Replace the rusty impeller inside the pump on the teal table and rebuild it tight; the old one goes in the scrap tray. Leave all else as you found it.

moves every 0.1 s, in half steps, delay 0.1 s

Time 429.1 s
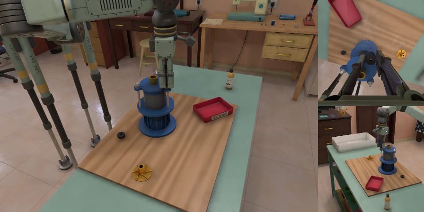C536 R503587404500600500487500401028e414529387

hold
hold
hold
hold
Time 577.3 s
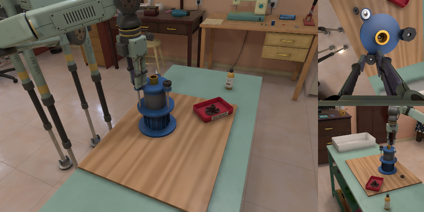C536 R477587408500600500570500429028e391542384

hold
hold
hold
hold
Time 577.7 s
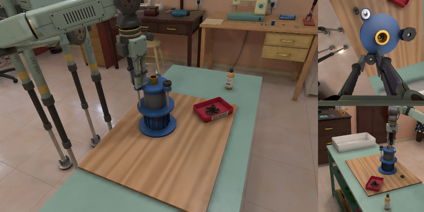C536 R477587408500600500570500429027e391542384

hold
hold
hold
R500500500500546500500
R500500500500592500500
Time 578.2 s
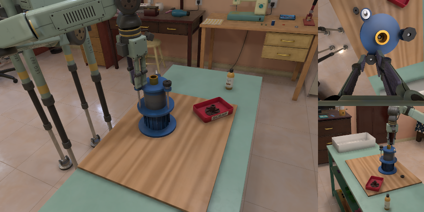C536 R477587408500600500570500429027e391542384

R500500500500612500500
R500500500500614500500
R500500500500616500500
R500500500500616500500e497478508
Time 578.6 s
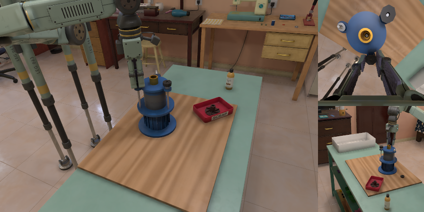C536 R477587408500600500506500400027e390534386

R500500500500614500500e499488504
R500500502500612500500e500502498
R500500502500598500500e500500500
R500500502500578500500
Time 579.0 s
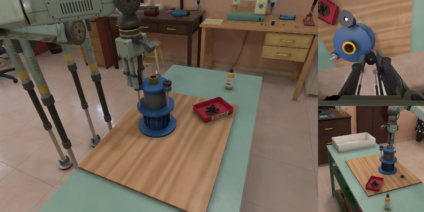C536 R477587408500600500426500433027e389530388

R500500502500558500500e500502500
R500500502500540500500e504524490
R500500502500522500500
hold
